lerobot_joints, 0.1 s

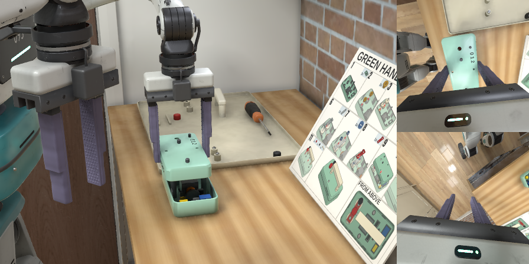R joints 148 74 -123 124 -65 102 -101, 323 -330 237, 0 0 -100, 52 85 0, 49. L joints 104 31 -105 109 100 -79 0, 409 103 94, -1 0 -100, 97 25 -1, 87. Torso joints 380. Base. Camera 529 -1031 574, -7 93 -36, 100 6 -3
{"right_j1.pos": 148.0, "right_j2.pos": 73.8, "right_j3.pos": -122.7, "right_j4.pos": 123.5, "right_j5.pos": -64.8, "right_j6.pos": 101.8, "right_j7.pos": -100.7, "right_grip.pos": 38, "left_j1.pos": 104.4, "left_j2.pos": 31.0, "left_j3.pos": -105.3, "left_j4.pos": 109.1, "left_j5.pos": 99.7, "left_j6.pos": -78.7, "left_j7.pos": -0.2, "left_grip.pos": 68, "t1.pos": 380.4, "forward.pos": 0.0, "left.pos": 0.0, "turn_left.pos": 0.0}

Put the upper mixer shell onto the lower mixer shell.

{"right_j1.pos": 148.1, "right_j2.pos": 73.8, "right_j3.pos": -122.7, "right_j4.pos": 123.6, "right_j5.pos": -64.7, "right_j6.pos": 101.8, "right_j7.pos": -100.6, "right_grip.pos": 38, "left_j1.pos": 102.4, "left_j2.pos": 29.9, "left_j3.pos": -105.9, "left_j4.pos": 107.0, "left_j5.pos": 97.7, "left_j6.pos": -77.4, "left_j7.pos": -0.8, "left_grip.pos": 60, "t1.pos": 380.4, "forward.pos": 0.0, "left.pos": 0.0, "turn_left.pos": 0.0}
